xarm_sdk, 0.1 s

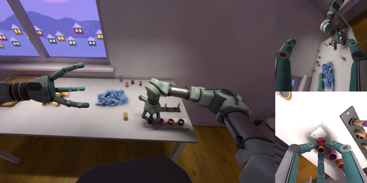R 490 -142 48, 0 -1 -100, 17 -99 1, 25, tips 0 -21 146, 18 10 146, -18 10 146. L 461 162 341, 34 -91 -23, -90 -25 -35, 142, tips 0 82 147, 71 -41 147, -71 -41 147. Base. Camera 111 -10 586, 77 -10 -64, -13 -99 0
right.set_servo_cartesian([489.6, -141.6, 48.4, 179.6, -0.1, 9.9])
right.set_gripper_position(149)
right.move_thumb(0.0, -20.6, 145.6)
right.move_index(17.7, 10.5, 146.2)
right.move_middle(-17.9, 9.6, 146.0)
left.set_servo_cartesian([461.4, 161.7, 340.9, -123.2, -65.5, -128.9])
left.set_gripper_position(850)
left.move_thumb(0.0, 82.0, 146.6)
left.move_index(71.1, -41.0, 146.5)
left.move_middle(-71.1, -41.0, 146.5)
base.move(0.0, 0.0, 0.0)

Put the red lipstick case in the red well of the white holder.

right.set_servo_cartesian([492.2, -143.1, 65.7, 179.8, -0.1, 10.7])
right.set_gripper_position(214)
right.move_thumb(0.0, -26.2, 145.7)
right.move_index(22.6, 13.5, 146.1)
right.move_middle(-22.9, 12.6, 145.9)
left.set_servo_cartesian([461.4, 161.9, 340.9, -123.4, -65.6, -128.8])
base.move(0.2, 0.0, 0.0)
